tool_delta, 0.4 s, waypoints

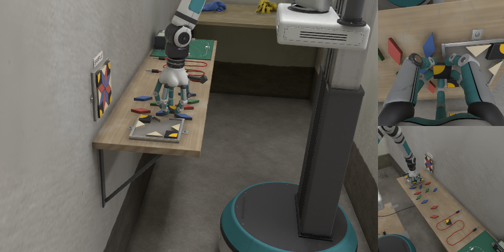R -37 593 1356, -6 100 1, -90 -5 -43, 43, tips 0 -27 147, 25 -8 146, 18 24 147, -18 25 147, -24 -7 147. Base. Camera 645, 2 44 90, 100 -4 0

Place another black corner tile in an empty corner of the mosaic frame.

R540497511499501493485t500505498i496504498m494494497r506492497l506503497 B500499500
